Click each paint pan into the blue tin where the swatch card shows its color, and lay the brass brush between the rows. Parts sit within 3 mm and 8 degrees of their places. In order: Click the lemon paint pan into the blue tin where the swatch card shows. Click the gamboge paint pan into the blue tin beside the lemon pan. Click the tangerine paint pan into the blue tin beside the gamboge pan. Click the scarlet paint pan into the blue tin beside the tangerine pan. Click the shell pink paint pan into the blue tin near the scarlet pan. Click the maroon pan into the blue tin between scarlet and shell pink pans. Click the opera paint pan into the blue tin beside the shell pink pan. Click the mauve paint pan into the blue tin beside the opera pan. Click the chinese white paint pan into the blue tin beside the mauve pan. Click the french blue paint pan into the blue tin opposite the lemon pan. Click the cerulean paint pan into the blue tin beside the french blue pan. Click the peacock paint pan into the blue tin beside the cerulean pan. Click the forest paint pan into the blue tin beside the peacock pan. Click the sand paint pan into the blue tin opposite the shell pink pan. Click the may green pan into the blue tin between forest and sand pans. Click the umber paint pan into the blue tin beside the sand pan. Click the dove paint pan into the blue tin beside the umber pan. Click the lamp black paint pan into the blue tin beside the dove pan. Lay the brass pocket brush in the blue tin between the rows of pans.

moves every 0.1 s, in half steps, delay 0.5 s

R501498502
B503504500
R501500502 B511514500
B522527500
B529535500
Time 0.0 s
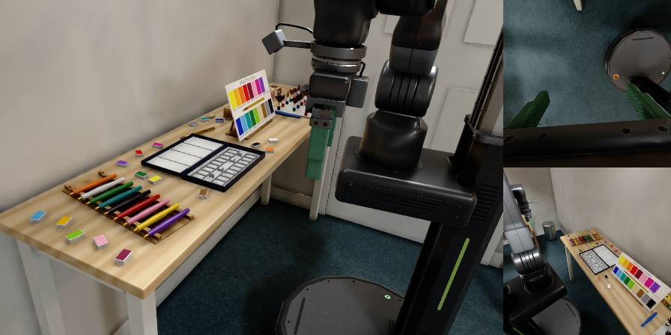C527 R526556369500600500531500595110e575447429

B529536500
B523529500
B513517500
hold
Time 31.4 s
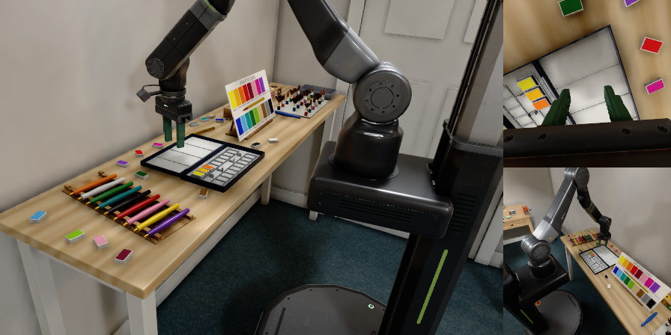C527 R446608493500600500431500572048e496474465

R483526507501510502500
R496512501501504502500
hold
hold
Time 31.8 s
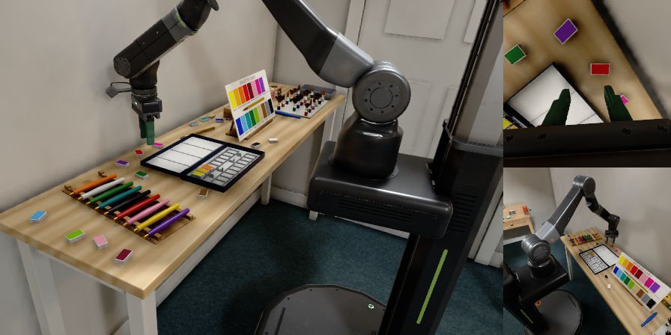C527 R426612501500600500449500586048e486487469

R502500499500500500500
R502502499
R501508497
R501516497
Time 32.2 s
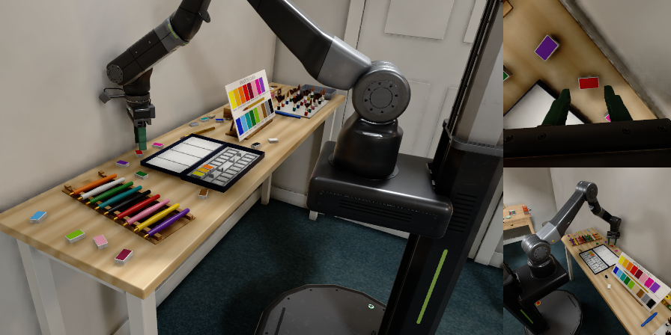C527 R422616502500600500455500589048e481494471

R501522497
R502520499
R502514499
R502510499
hold
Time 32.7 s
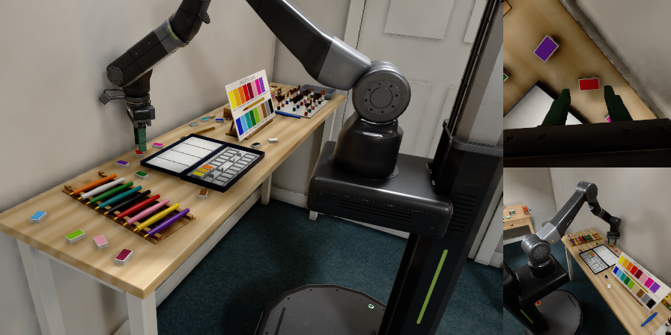C527 R422617502500600500455500589048e481494471

hold
R502498499500502500460
R502498499500502500460
R502498499500500500460
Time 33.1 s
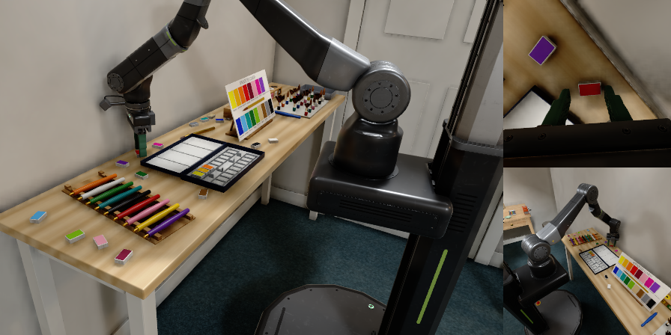C527 R422621502500600500455500589048e480497471

hold
R502498499500500500467
hold
hold
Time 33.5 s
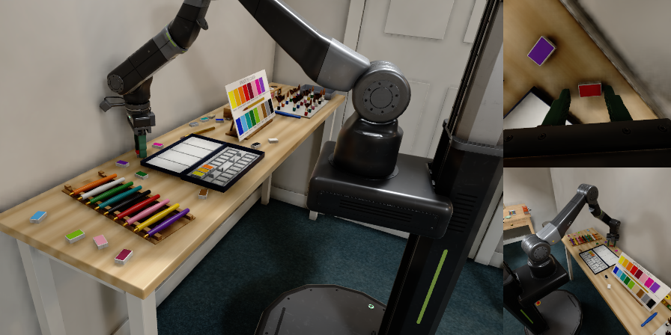C527 R422622502500600500456500590048e479497471

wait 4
R502482499500498500500
R506462498500496500500
R527444494501486502500
R555438489500476500500
R579450484500472500500
R594472479500472500500
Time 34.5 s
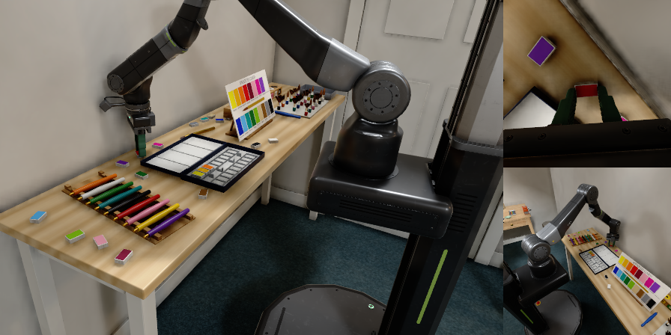C527 R422622502500600500456500590031e479497471

R600488478500470500500
R602494477499470498500
R602500477499470498500
R602502477500472500500
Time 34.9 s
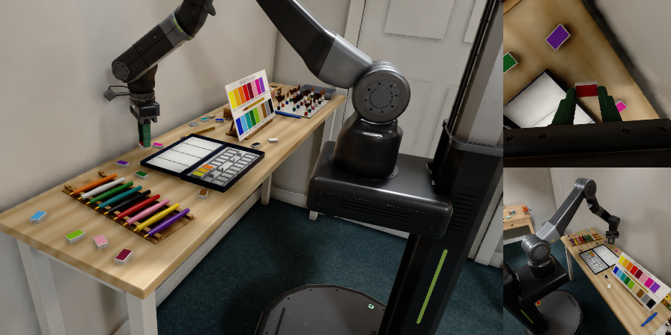C527 R427612501500600500447500585031e485487469

R600506478500472500500
R596512479499472498500
R583522483499474498500
R563528487500478500500
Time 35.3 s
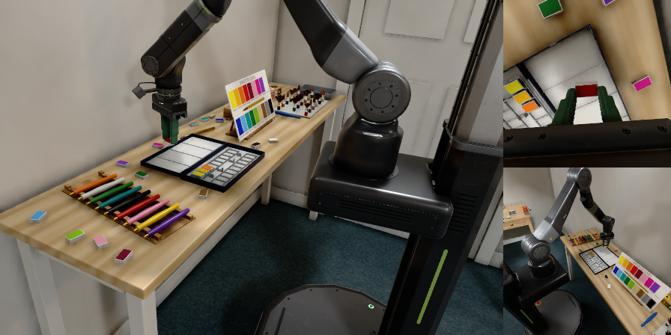C527 R448608496499600500430500571031e495475467

R537528493500486500500
R515522495502492499500
R506512498
R502504499500498500500
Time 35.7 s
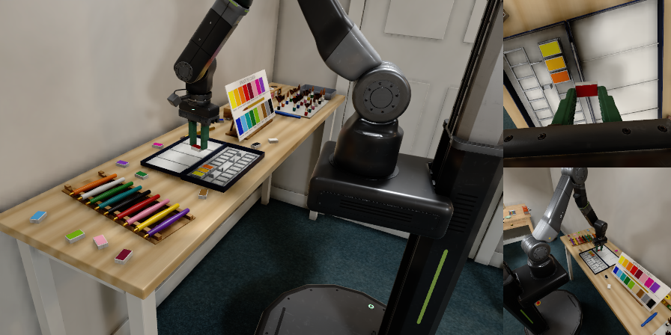C527 R469610492500600500416500555031e502468466

hold
R502498499
R502500499
R499508498
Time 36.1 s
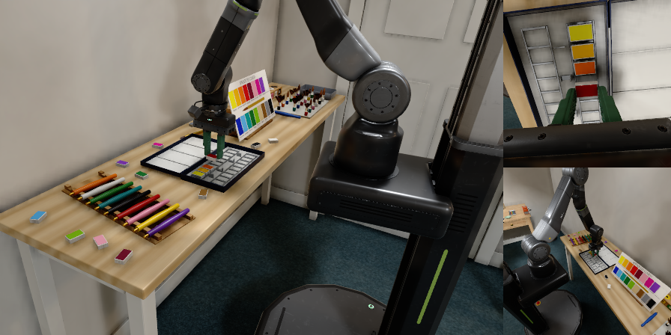C527 R477615490500600500410500544031e500470467

R497516499
R499518498
R501518497
R502520499
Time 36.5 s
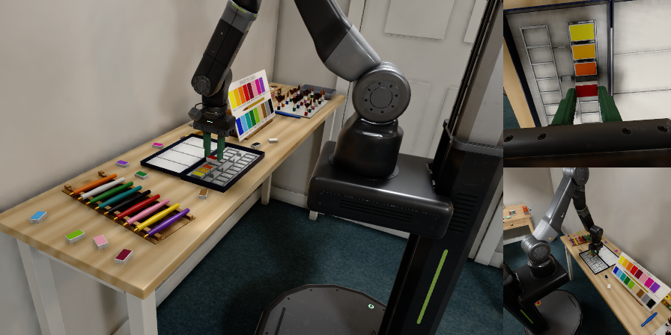C527 R478616490500600500410500544031e500470467

R502522499
R502522499
R502526499
hold
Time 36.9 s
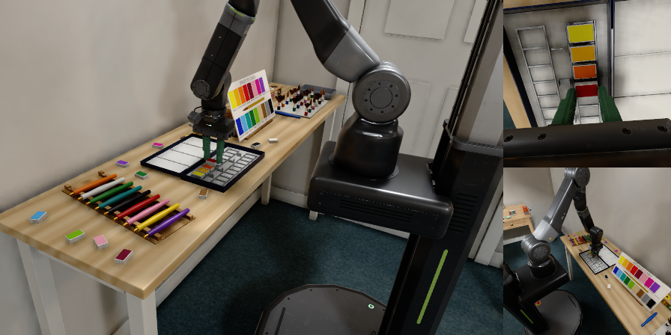C527 R477619490500600500410500544031e497473468

hold
R502516499
R502508499
R502500499
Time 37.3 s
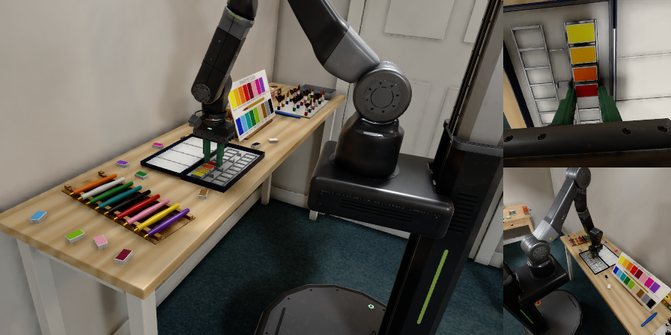C527 R477621490500600500410500544031e496474468

R502494499
R502492499
hold
hold
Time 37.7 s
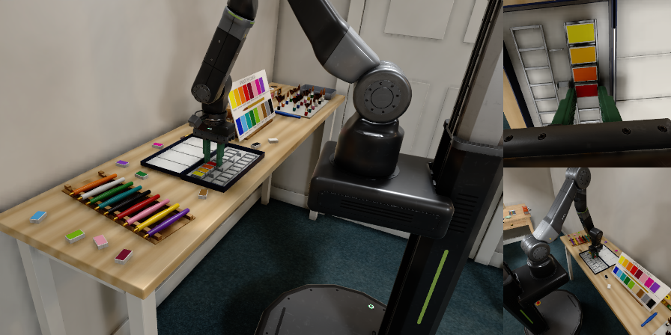C527 R477621490500600500410500544031e496474468

R502492499500500500510
hold
R500494500
hold
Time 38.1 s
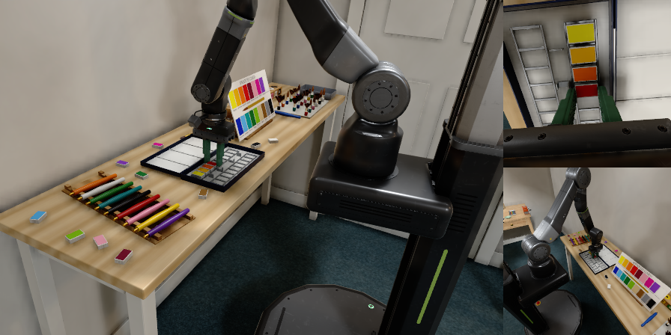C527 R477621490500600500410500544031e496474468

hold
hold
R501488497
R501468496500502500500
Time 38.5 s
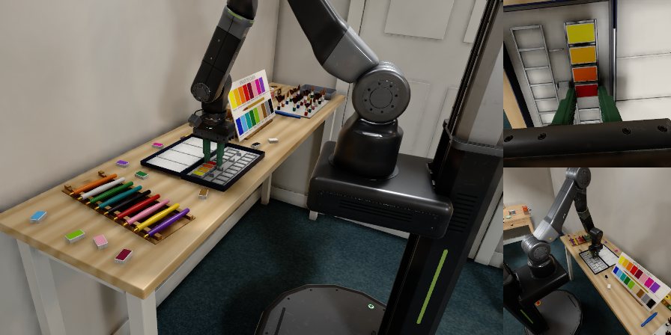C527 R477621490500600500410500544031e496474468

R491452478500506500500
R473448446500510500500
R458458417500512500500
R451474402500512500500
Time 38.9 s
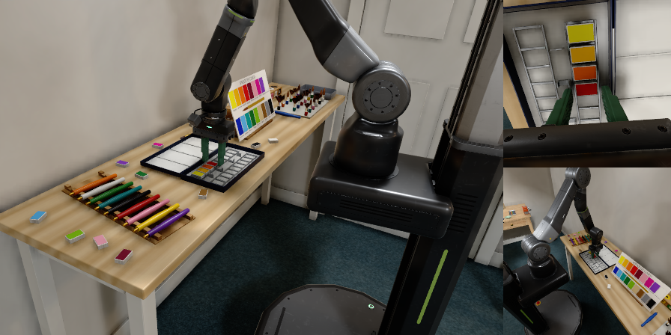C527 R477620490500600500410500544041e497473468

R448488399500512500500
R448496399500514500500
R448500399500514500500
R448500399498512501500
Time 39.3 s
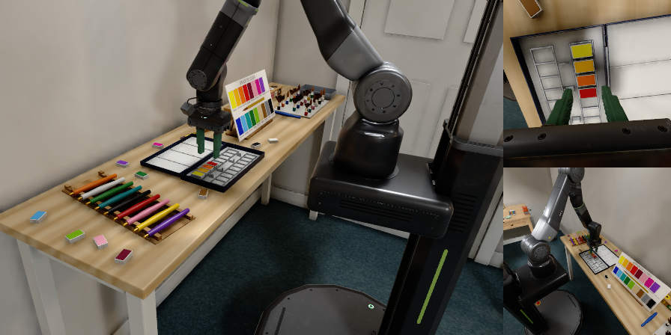C527 R473610482500600500412500548041e502467462

R448500399498512501500
R449498401499514503500
R450498400499514503500
R450498398498512501500
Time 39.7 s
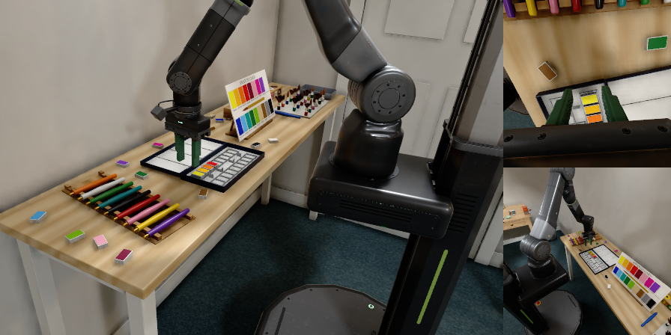C527 R462608460501600501418500557041e501467447

R448498399500512500500
R449500401500514500500
R449502401498514501500
R449506401498512501500
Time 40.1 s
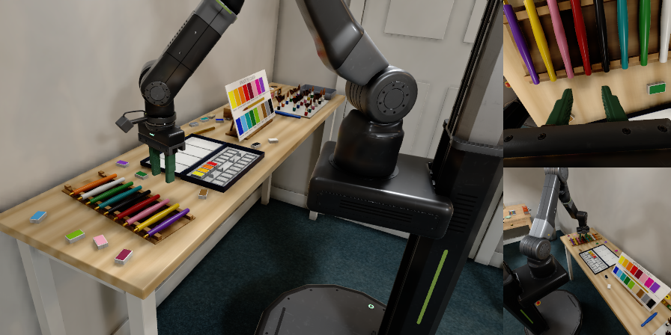C527 R450608439500600500424500565041e499470434

R453514408498512501500
R461524420499512503500
R472530444499508503500
R487528473500504500500
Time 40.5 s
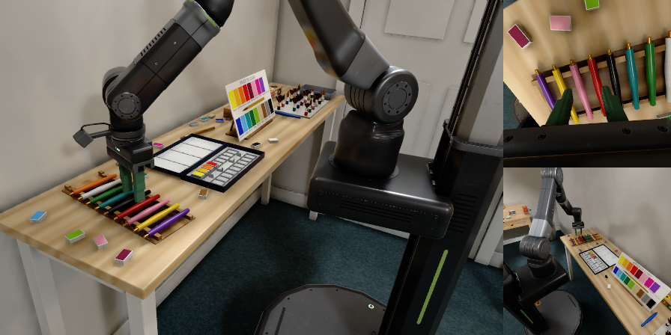C527 R439608417500600501430500572041e496476422

R496518493500504500500
R500508500
hold
hold
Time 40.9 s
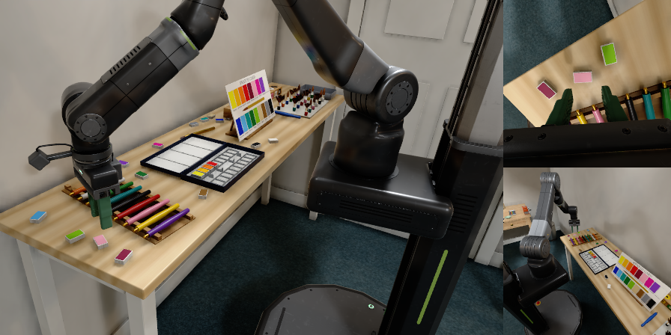C527 R429613398500600500437500577041e492485411

hold
hold
R503498503
hold
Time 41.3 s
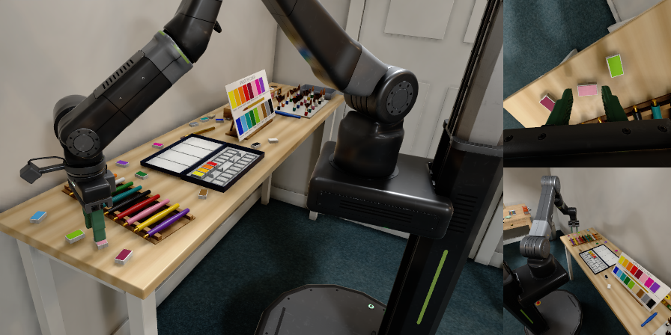C527 R428616396500600500438500579041e490490408

R503496503
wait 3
R500508500
R500518500498498501500
R502522499
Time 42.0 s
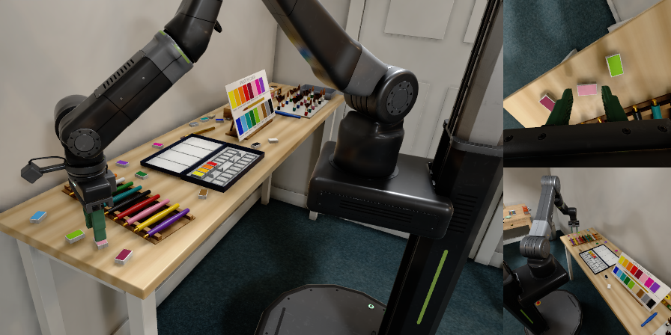C527 R428616396500600500438500579041e490490408

R502520499
R502514499
R503508501
hold
hold
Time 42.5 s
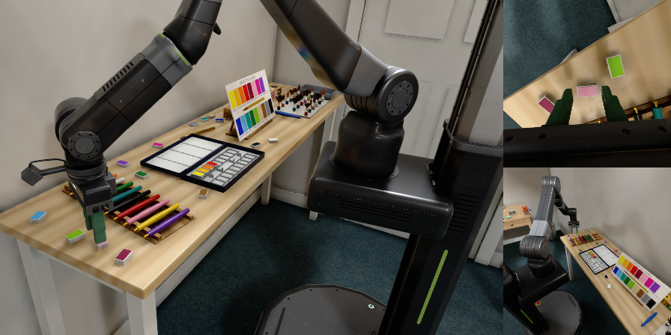C527 R428618396500600500438500578041e489491408

R501498502500500500460
hold
hold
hold
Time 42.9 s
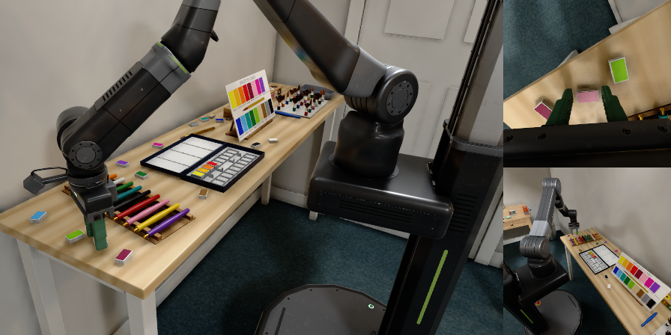C527 R428622396500600500438500578041e488493407

hold
hold
hold
hold
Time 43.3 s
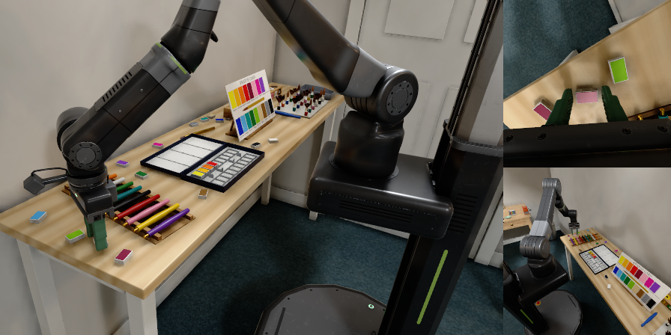C527 R428622396500600500438500578041e488493407

R503478501
R506456506500498500500
R521440533500494500500
R535438565500490500500
R545454586500488500500
R553476597500488500500
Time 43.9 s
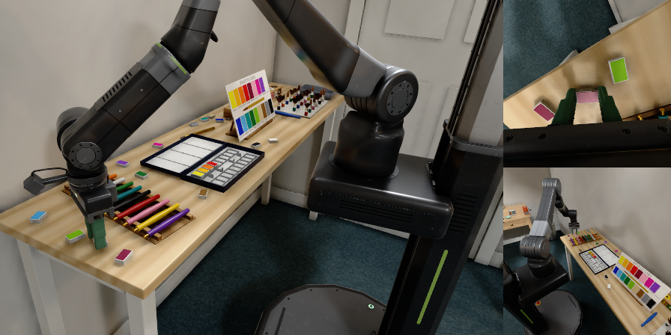C527 R428622396500600500438500578031e488493407

R554490601500488500500
R554496601502488499500
R556498600502488499500
R556498602500488500500
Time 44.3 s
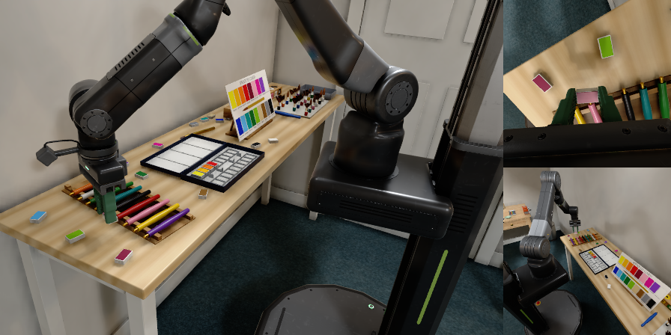C527 R432610405500600499434500575031e493483413

R555498602500488500500
R555500602502488499500
R555498602502488499500
R556498602500490500500
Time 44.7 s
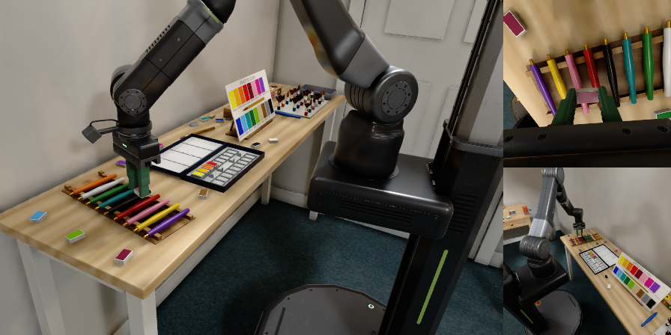C527 R444608426500600500427500569031e497474424

R556498600500490500500
R554500601502488499500
R554500601502488499500
R555500602502488499500
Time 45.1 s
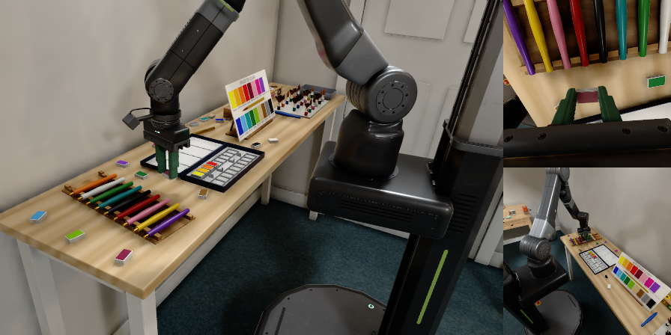C527 R455608448500600500421500562031e499469436

R554504601500488500500
R553510599500488500500
R547520586502490499500
R538528570502492499500
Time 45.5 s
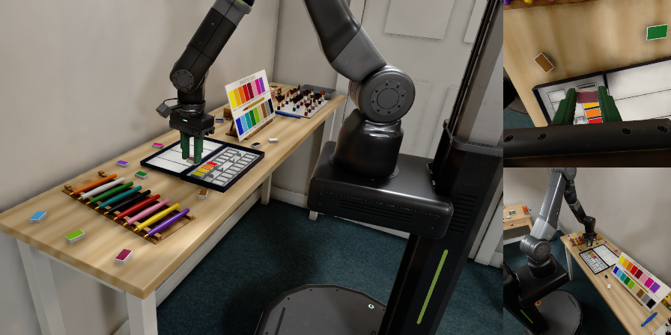C527 R466608470500600499416500555031e502466450

R523530541502494499500
R512526517502496501500
R505514503
R502504499500498500500
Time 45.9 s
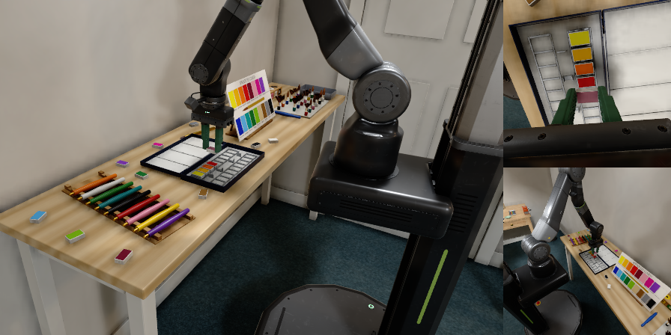C527 R476609488500600499412501548031e504466465

hold
hold
hold
hold
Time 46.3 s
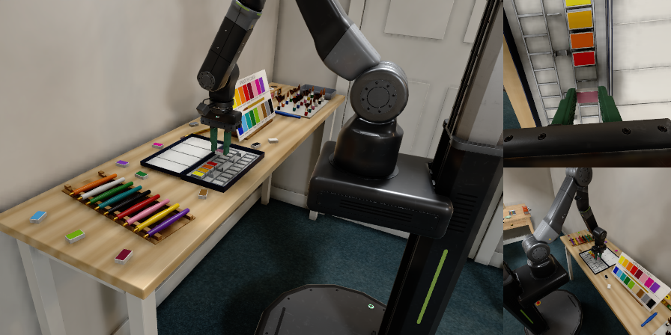C527 R482616499500600500410500544031e502470474

R501498497
R501498496
hold
R499500498
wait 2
R502508499
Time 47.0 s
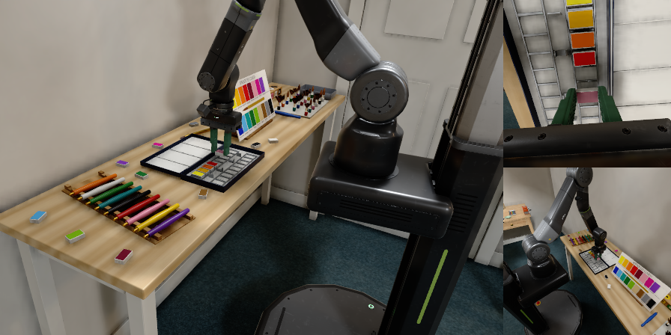C527 R482616499500600500410500543031e502471474

R501516497500502500500
R499518498
R500518500
R502520499
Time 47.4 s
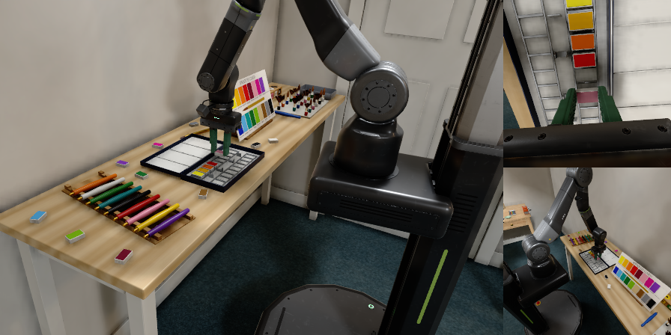C527 R481616498500600500410500543031e502471474

R502522499
R502522499
R500528500
hold
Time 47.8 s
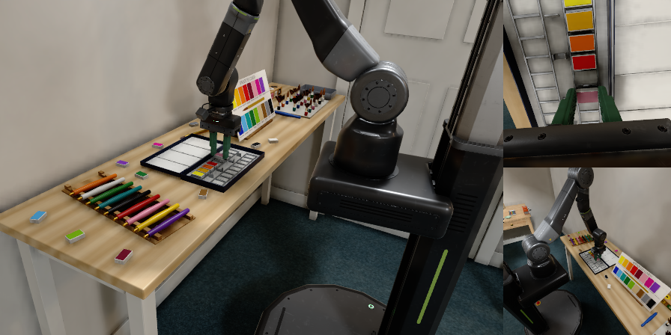C527 R481619498500600500410500544031e499473474

hold
R500518500
R500508500
R500500500
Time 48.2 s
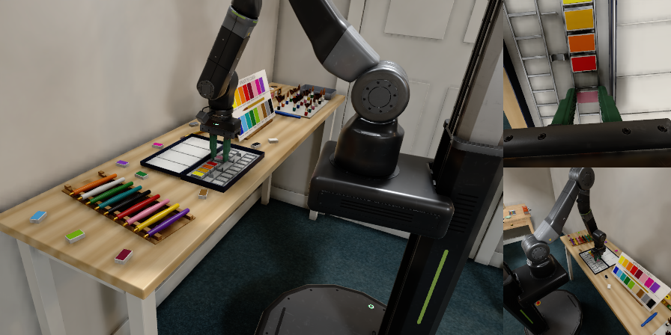C527 R481621498500600500410500544031e498474475

R500492500
hold
R501492497
hold
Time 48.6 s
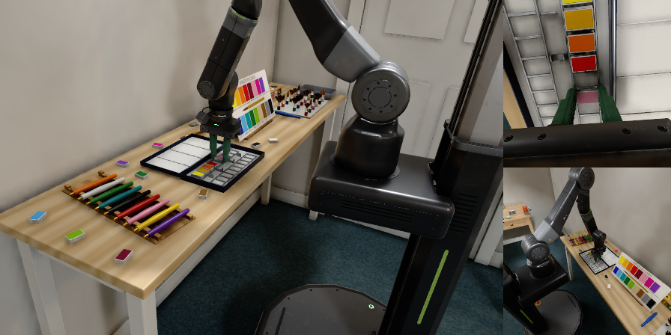C527 R481621498500600500410500544031e498475475

hold
hold
R502494499499500503510
hold
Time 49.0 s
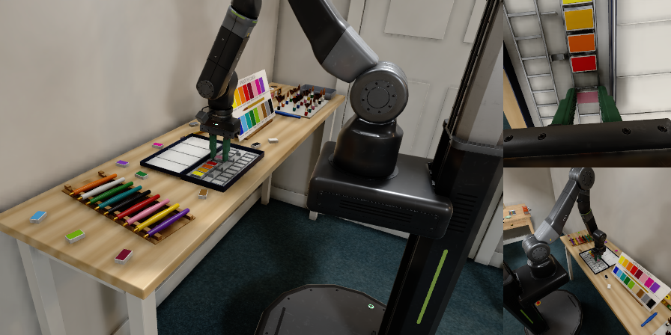C527 R481621498500600500410500544031e498474475

R502494499500500500500
hold
hold
hold
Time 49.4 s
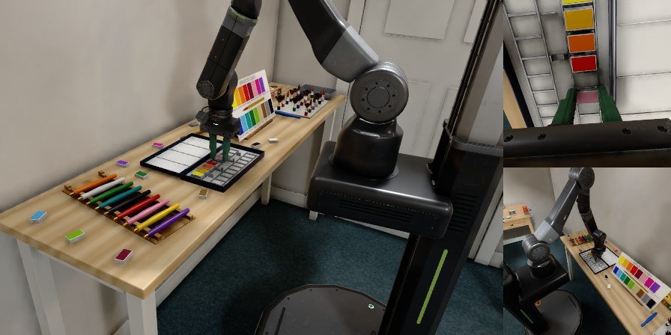C527 R481621498500600500410500544031e498474474

R502496499
R501480497498504501500
R498460488500510500500
R487448458500520500500
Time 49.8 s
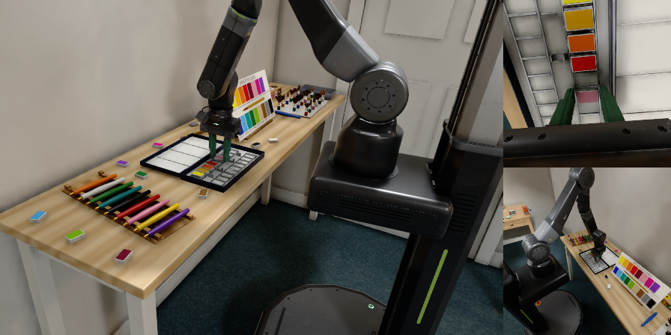C527 R481620498500600501410500544041e498474474

R476450424500530500500
R468466403500536500500
R465482394500536500500
R465494392500536500500
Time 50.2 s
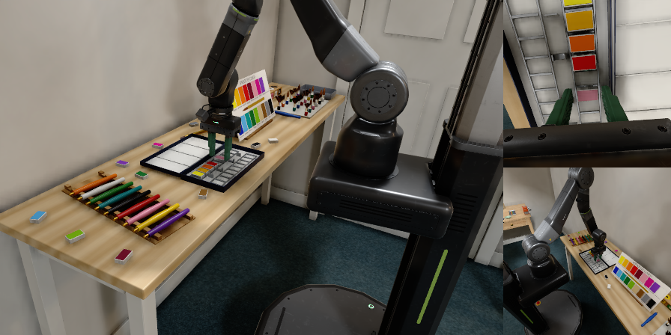C527 R481618498500600500411500545041e500472474

R465498392498538501500
R465500392498538501500
R465500392498536501500
R466500391498536501500
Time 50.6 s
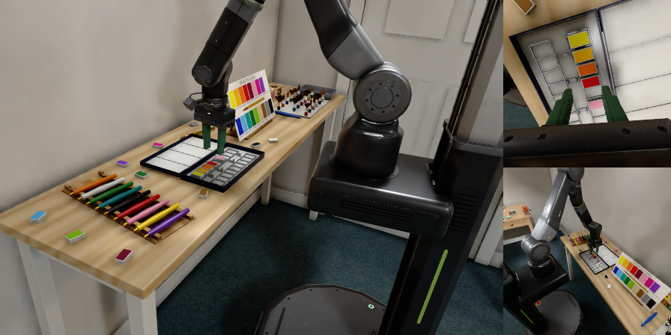C527 R477609484500600500421500562041e505465462

R465498392498538501500
R465498394500538500500
R465498394500536500500
R465500394498536501500
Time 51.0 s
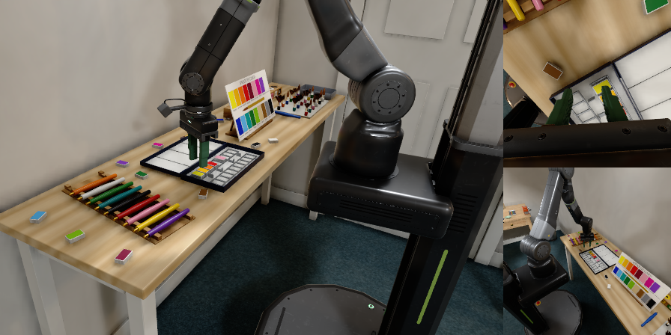C527 R469608461500600500441500581041e503465446

R465500394498538501500
R465498394498538501500
R465500394498536501500
R465504394499536503500
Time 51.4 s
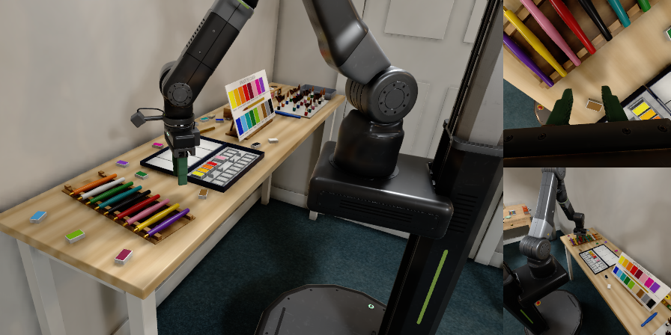C527 R461608438500600501465500594041e503467431

R468510395501536502500
R472518408500534500500
R476528428498528501500
R485530459498520501500
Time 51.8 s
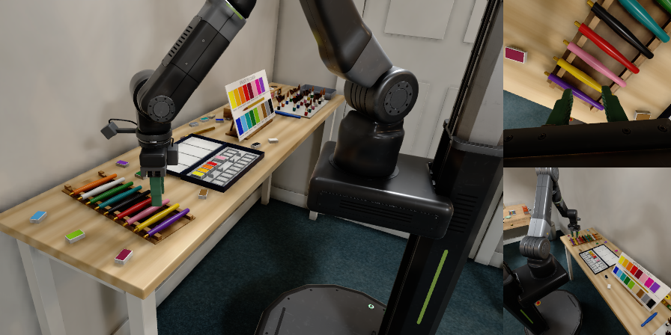C527 R453608415500600500491500600041e502471418

R497524482498512501500
R501514496498506501500
hold
hold
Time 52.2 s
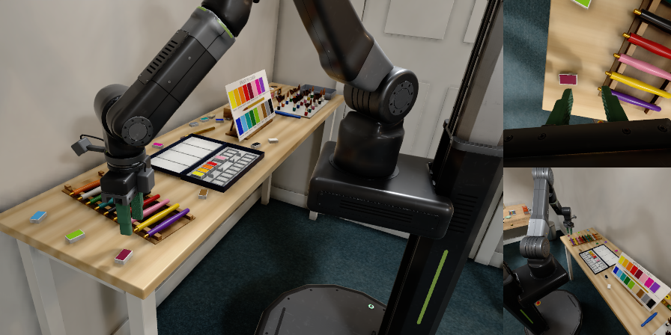C527 R446611393500600501518499598041e501479406

hold
hold
hold
R503498503
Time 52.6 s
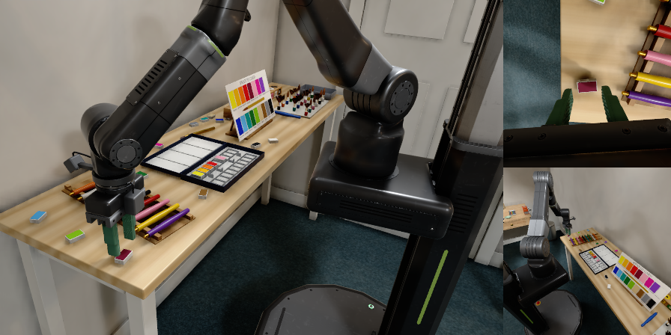C527 R444616387500600500528500596041e498484402

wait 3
R503506501
R501514502
R501520502
R502520499
